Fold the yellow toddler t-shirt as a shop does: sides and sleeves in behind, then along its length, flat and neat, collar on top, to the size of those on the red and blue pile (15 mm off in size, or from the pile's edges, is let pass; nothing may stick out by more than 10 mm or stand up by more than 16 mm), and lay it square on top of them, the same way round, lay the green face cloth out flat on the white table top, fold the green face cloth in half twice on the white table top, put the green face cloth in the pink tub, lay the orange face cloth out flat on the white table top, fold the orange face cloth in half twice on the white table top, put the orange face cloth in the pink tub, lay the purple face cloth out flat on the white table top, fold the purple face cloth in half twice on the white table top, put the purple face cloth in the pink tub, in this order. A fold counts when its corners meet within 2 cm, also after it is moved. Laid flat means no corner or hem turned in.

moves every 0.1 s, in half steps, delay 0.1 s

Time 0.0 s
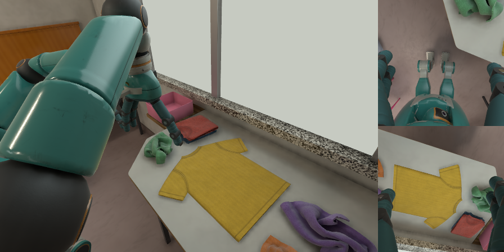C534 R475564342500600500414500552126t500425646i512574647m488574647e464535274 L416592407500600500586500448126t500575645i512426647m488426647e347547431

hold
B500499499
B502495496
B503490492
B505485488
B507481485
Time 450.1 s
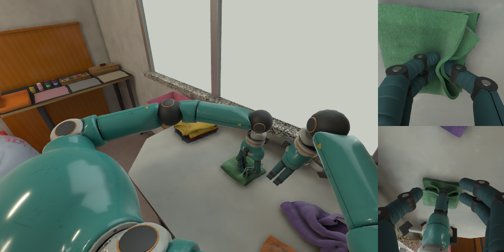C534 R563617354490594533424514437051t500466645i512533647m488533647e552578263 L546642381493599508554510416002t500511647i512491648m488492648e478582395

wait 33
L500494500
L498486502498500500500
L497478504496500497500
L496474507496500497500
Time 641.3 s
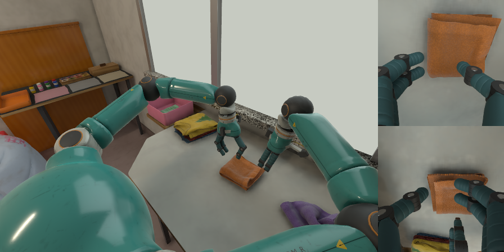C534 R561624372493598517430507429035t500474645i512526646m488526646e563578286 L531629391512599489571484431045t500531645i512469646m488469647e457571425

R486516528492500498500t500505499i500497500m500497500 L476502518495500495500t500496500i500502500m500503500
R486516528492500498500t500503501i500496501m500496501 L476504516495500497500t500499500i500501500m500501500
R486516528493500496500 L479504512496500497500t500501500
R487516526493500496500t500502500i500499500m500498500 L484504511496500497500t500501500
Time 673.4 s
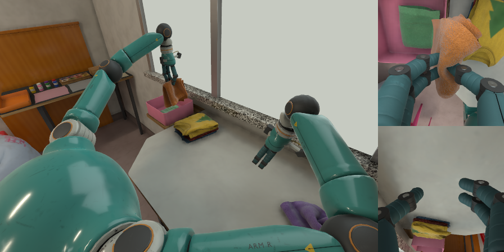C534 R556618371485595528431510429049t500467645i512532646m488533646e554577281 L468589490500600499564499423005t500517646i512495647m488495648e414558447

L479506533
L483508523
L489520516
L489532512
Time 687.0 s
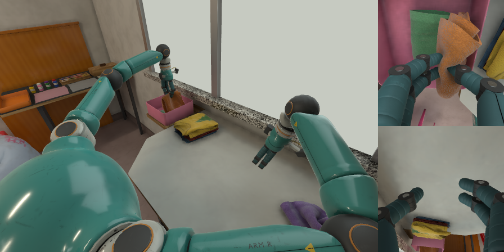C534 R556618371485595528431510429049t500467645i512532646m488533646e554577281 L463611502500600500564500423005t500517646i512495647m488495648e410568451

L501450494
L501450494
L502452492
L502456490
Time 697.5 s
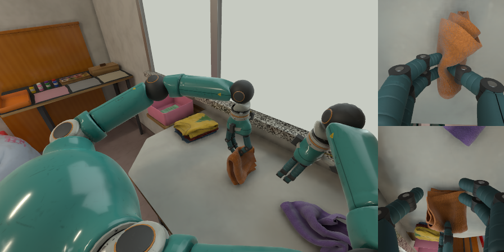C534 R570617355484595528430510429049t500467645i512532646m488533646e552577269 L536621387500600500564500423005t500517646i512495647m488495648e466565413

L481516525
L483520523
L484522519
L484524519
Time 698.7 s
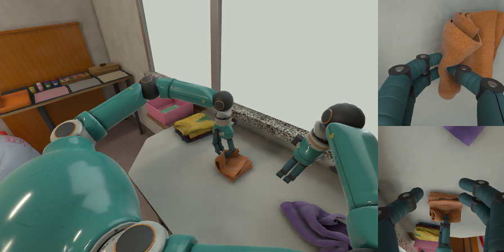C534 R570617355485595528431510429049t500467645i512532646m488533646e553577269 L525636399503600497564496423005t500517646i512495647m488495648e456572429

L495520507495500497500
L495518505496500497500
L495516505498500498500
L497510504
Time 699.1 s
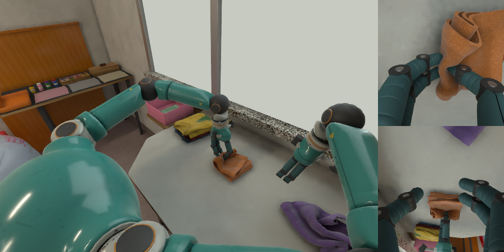C534 R570617355485595528430510429049t500467645i512532646m488533646e552577269 L524641401505600494564492423005t500517646i512495647m488496648e453575433

hold
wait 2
Lm500512494
L500502502t500487495i500507496m500507495
L497502504t500496498i500495499m500495498
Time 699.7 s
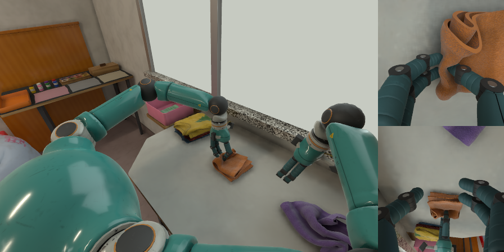C534 R570617355485595528430510429049t500467645i512532646m488533646e552577269 L524642401505600493564491423005t500517646i512495647m488495648e453575433

L495502505t500497499i500493499m500492499
L497500505t500505500i500486500m500486500
L497500504t500502500i500492500m500491500
L497500504t500509500i500487500m500486499
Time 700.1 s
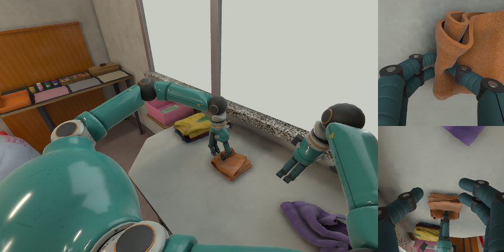C534 R570617355485595528431510429049t500467645i512532646m488533646e552577269 L523642402506600493564491423016t500518646i512484647m488484647e452575434

L497500504t500506500i500495500m500496500
L497500504t500511500i500494500m500494500
L497500504t500509500
L497500504t500510499i500496500m500496500
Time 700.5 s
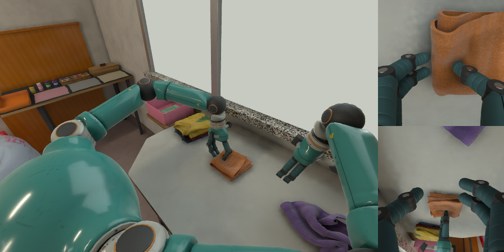C534 R570617355485595528431510429049t500467645i512532646m488533646e552577269 L522642403505600493564491423033t500526645i512476647m488476647e451575435

L495500505t500508499i500495500m500495500
Li500495500m500495500
L497500504t500502501i500494500m500494500
L497500504t500499501
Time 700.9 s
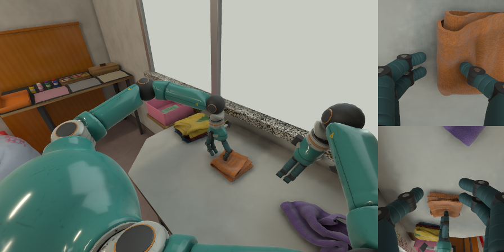C534 R570617355485595528430510429049t500467645i512532646m488533646e552577269 L522642404505600493564491423047t500535645i512471647m488471647e450575435

L497500505
hold
hold
hold
L500490500t500499500
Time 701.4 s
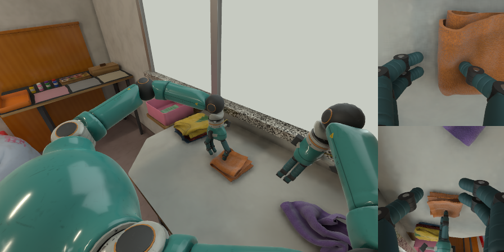C534 R570617355485595528430510429049t500467645i512532646m488533646e552577269 L521642405505600493564491423049t500534646i512468647m488468647e450575436

L500480500i500501500m500501500
L500476498502500500500t500499500
L500476498504500503500
L500476498t500499500m500501500
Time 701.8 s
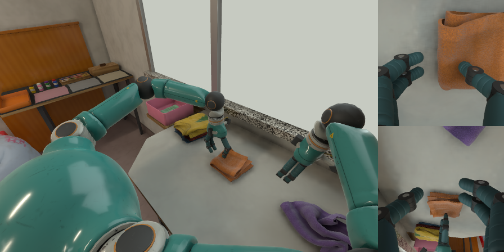C534 R570617355485595528431510429049t500467645i512532646m488533646e552577269 L521638404505600494564492423048t500533646i512468647m488468647e449574436

L503480496502500502500
L507484497504500503500t500496499i500503499m500503499
L511488494t500498500i500502500m500502500
L518492491502500502500t500496499i500503499m500503499
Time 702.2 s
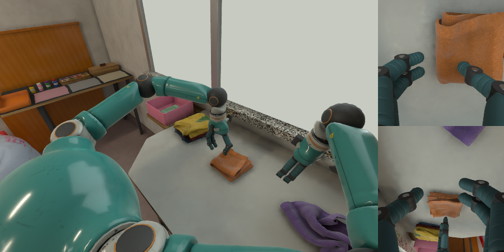C534 R570617355485595528430510429049t500467645i512532646m488533646e552577269 L522634404503600496564495423044t500531645i512470646m488470646e451571434

L527494487504500503500t500499500i500502500m500502500
L534494484t500496500i500503500m500503500
L536494483504500503500t500499501m500502501
L538496483t500497500i500502500m500502500
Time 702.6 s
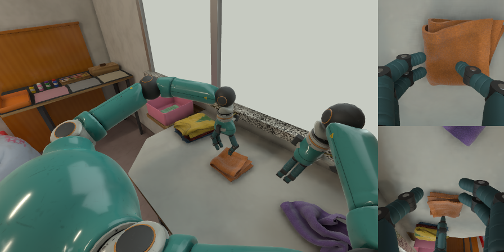C534 R570617355485595528430510429049t500467645i512532646m488533646e553577269 L528632401501600498564498423039t500528645i512472646m488472646e457571428

L538498483504500501500t500499500
L534500484504500501500t500496499i500503500m500503499
L529500485504500503500t500499500i500502500m500502500
L527502485504500503500t500497500i500502500m500502500
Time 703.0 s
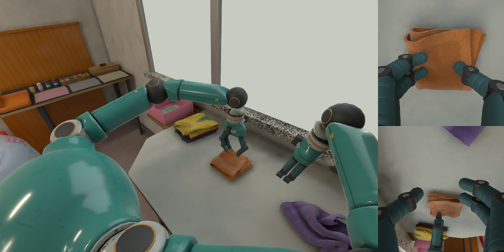C534 R570617355485595528431510429049t500467645i512532646m488533646e552577269 L536632398500600500564501423034t500526645i512474646m488475646e464572419

L527504485504500503500t500499501
L525506487504500503500t500497500i500502500m500502500
L525506487t500499500
L523506488504500501500t500496499i500502500m500502500
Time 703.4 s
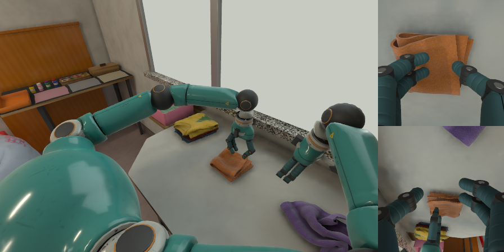C534 R570617355485595528431510429049t500467645i512532646m488533646e552577269 L542633395497600503564504423030t500524645i512476646m488476646e470574410

L520506490504500501500t500499500
L516506489t500497499i500502500m500502500
L514504491502500502500t500501501i500501501m500500501
hold
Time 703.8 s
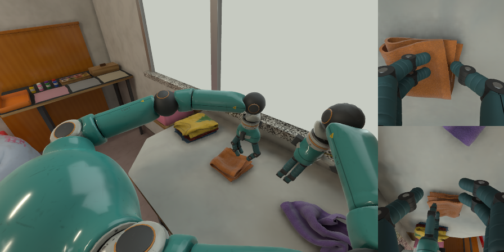C534 R570617355485595528431510429049t500467645i512532646m488533646e553577269 L546634393496600504564506423026t500521645i512478646m488478646e474576402

L502502498
Lt500501500
hold
hold
L500504502500504500500
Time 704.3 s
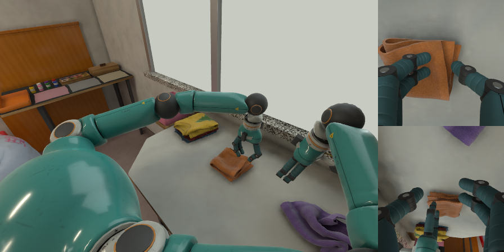C534 R570617355485595528431510429049t500467645i512532646m488533646e552577269 L547634392495600505564507423028t500523646i512478647m488477647e475577399

L499508506502508500500
L498514508502510500500
L496518507502510500500
L497520505502508500500
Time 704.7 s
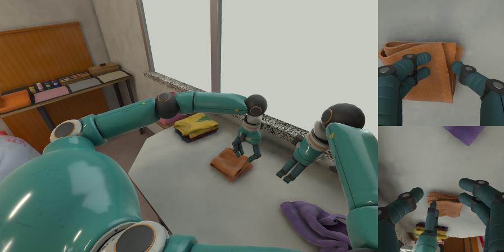C534 R570617355485595528430510429049t500467645i512532646m488533646e552577269 L546636393495600506560508420028t500523646i512478647m488477647e475578400

L499520504500508500500
L500518502
L500516500500502500500
hold
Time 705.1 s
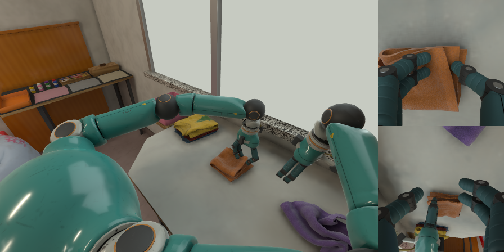C534 R570617355485595528430510429049t500467645i512532646m488533646e553577269 L546640394496600507556508417028t500523646i512478647m488477647e475580401

hold
L500500500
hold
Li500501500m500501500
L500500502502500502500t500496499i500504499m500504499
L497500504t500493498i500506498m500506498
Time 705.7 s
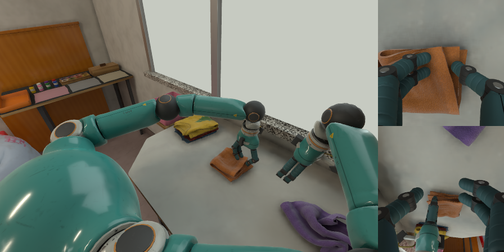C534 R570617355485595528430510429049t500467645i512532646m488533646e552577269 L546641394496600507555508417028t500523646i512478647m488477647e475580401

L497500504502500500500t500493498i500506498m500506498
L497500505502500500500t500495499i500505499
L497500505t500497499m500503499
L497500504502500500500t500498500i500503500m500503500
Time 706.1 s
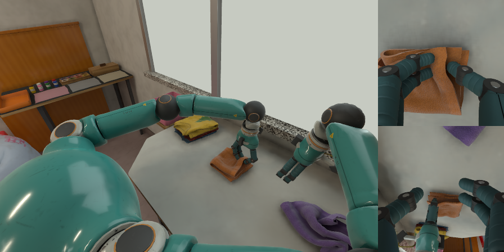C534 R570617355485595528431510429049t500467645i512532646m488533646e552577269 L545641395494600508555510417016t500517644i512484645m488483645e475580401

L497500504t500498500
L497500504500500500500t500498500i500502500m500502500
L497500505498500500500t500497500i500502500m500502500
L497498505496500497500i500502500m500502500
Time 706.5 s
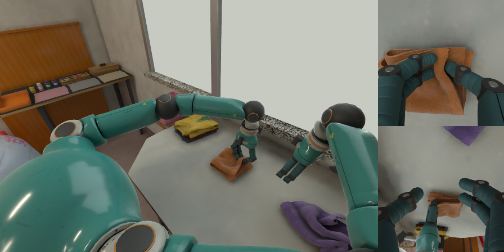C534 R570617355485595528431510429049t500467645i512532646m488533646e552577269 L545641396494599509555511417011t500514644i512487645m488486645e475580402

L499498504495500497500i500502500m500502500
L500500502t500497499i500502499m500503499
L500500500498500500500i500502499
L500500500
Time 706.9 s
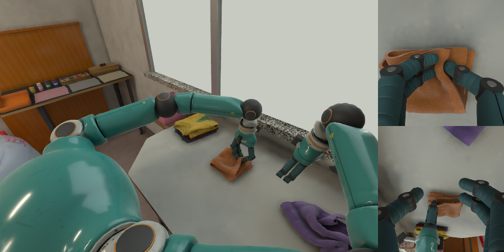C534 R570617355485595528431510429049t500467645i512532646m488533646e552577269 L544641397496600506555508417008t500513644i512489645m488486645e473579405

Lm500503500
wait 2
L500496500
L500490500t500497499i500502500
L500486498498498500500
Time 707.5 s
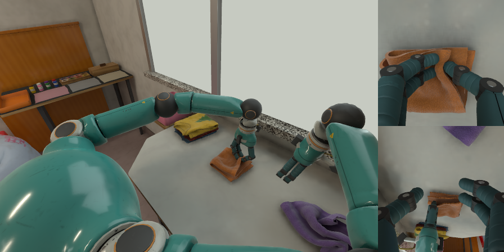C534 R570617355485595528430510429049t500467645i512532646m488533646e552577269 L544641397496600506555507417007t500513644i512489645m488487646e473579405

L503488496
L503490495498496498500m500504499
L505490493498492498500t500497499
L506492491496490497500
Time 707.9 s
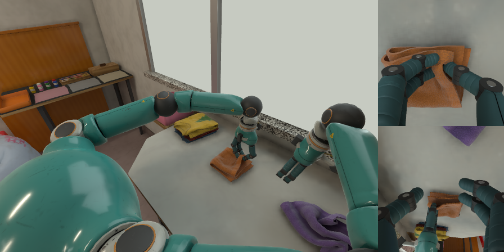C534 R570617355485595528430510429049t500467645i512532646m488533646e552577269 L545638396497600504558505418006t500512644i512491645m488487646e473578405

L506496489496492497500i500501500
L506498491498492500500
L508500489500492500500
L506502489500492500500
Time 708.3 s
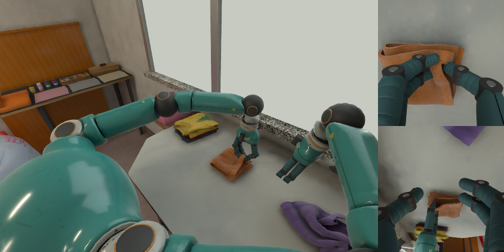C534 R570617355485595528431510429049t500467645i512532646m488533646e552577269 L546637394498600502563503422006t500512644i512491645m488487646e474578403

L506504491500492500500
L505504495500492500500
L503506495500494500500i500501500
L503504496
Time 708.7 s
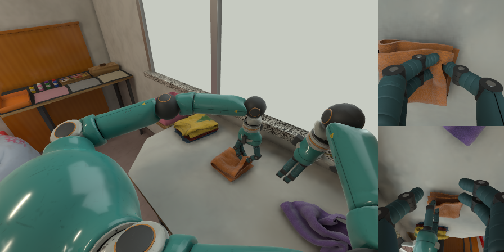C534 R570617355485595528431510429049t500467645i512532646m488533646e552577269 L548638392498600502567503426006t500512644i512491645m488487646e475579400

hold
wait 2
L500502500
L500506500
L502508502
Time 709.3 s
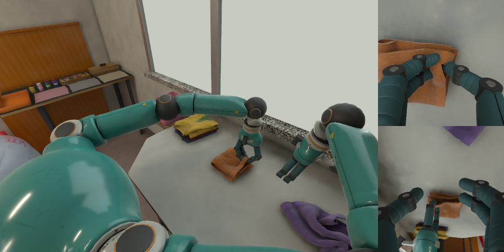C534 R570617355485595528431510429049t500467645i512532646m488533646e552577269 L548638391498600502568503427005t500512644i512491645m488487646e475579400

L502510502
L502510500
L502508500
L502504498498500498500t500499500i500499500m500503499
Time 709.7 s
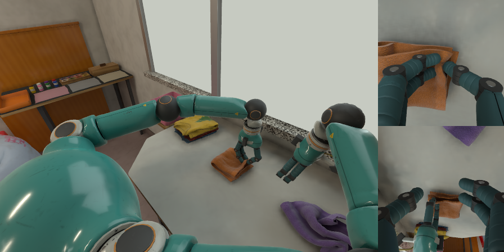C534 R570617355485595528430510429049t500467645i512532646m488533646e552577269 L548640392498600502568503427005t500512644i512491645m488487646e476580399

L502502498496500497500t500504501i500494501m500498500
L503500496496500497500t500507501i500491501m500495500
L503500496496500497500t500507501i500492501
L505498497496500497500t500508501i500491501m500493500
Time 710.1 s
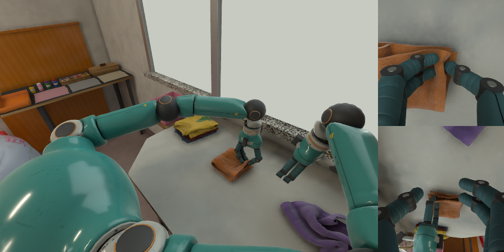C534 R570617355485595528431510429049t500467645i512532646m488533646e552577269 L549641391499600501568501427012t500515645i512487646m488485646e475581400

L505498497496500497500i500494500m500495500
L505500495t500506500i500493500m500494500
L505500495t500504500
L504500493t500506500i500494500m500494500
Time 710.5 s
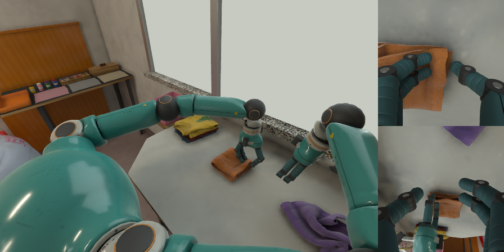C534 R570617355485595528430510429049t500467645i512532646m488533646e552577269 L550641391501600499568498426027t500523645i512479646m488479646e475581401

L503498495t500504500
L502496498t500503500i500496500m500496500
L500492500502500500500t500502500
L500488502
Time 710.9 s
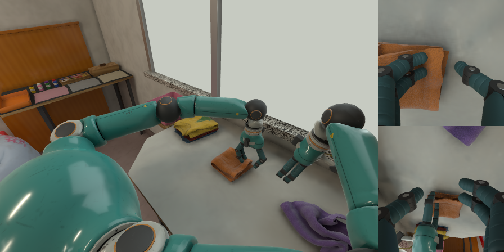C534 R570617355485595528430510429049t500467645i512532646m488533646e552577269 L550640390501600499568498426038t500528645i512473646m488473646e476581399

L498484502502500502500
L498482500504500503500
L500484498504502503500
L500486500504502503500
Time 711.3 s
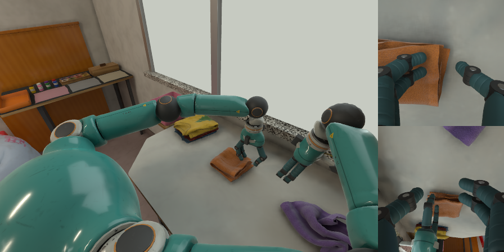C534 R570617355485595528431510429049t500467645i512532646m488533646e552577269 L550637390500600500568500426040t500529645i512472646m488472646e476579397

L500490500504502503500
L500494500
L500498500
hold
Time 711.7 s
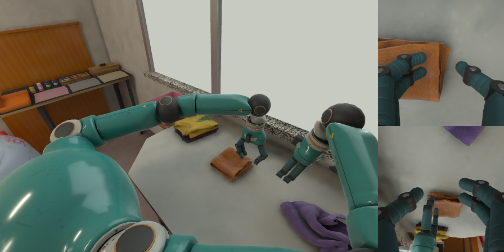C534 R570617355485595528431510429049t500467645i512532646m488533646e552577269 L550635390498600503567503426040t500529645i512472646m488472646e477579394

hold
L492500498502502500500t500502500i500498500m500498500
L484500499504502501500t500504500i500496500m500496500
L478502500504502499500t500503500
L476504499504502499500t500504500i500496500m500496500
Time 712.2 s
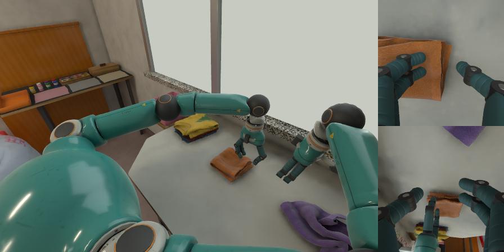C534 R570617355484595528431510429049t500467645i512532646m488533646e553577269 L548635390498600504566504425043t500531645i512471646m488471646e476577397

L478506500506502499500i500497500m500497500e488482530
L480508500506502501500t500503500i500497500m500497500
L484510499506502501500
L490514500506502501500
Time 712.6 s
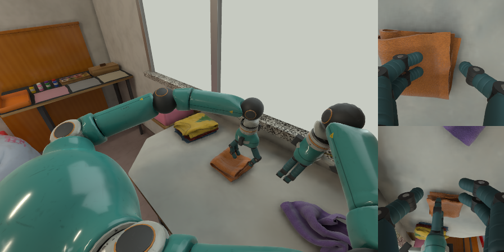C534 R570617355485595528430510429049t500467645i512532646m488533646e552577269 L544636389499600508565507424050t500534645i512467646m488467646e473574404

L494518499504502503500
L496520499504500503500
L496520499504500503500
L498518500502500502500
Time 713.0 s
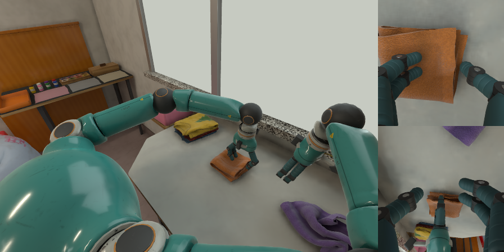C534 R570617355485595528430510429049t500467645i512532646m488533646e552577269 L542640389497599512564511424052t500535645i512466646m488466646e473575405

L500512500
hold
hold
hold
L498500502t500498500i500501500m500501500
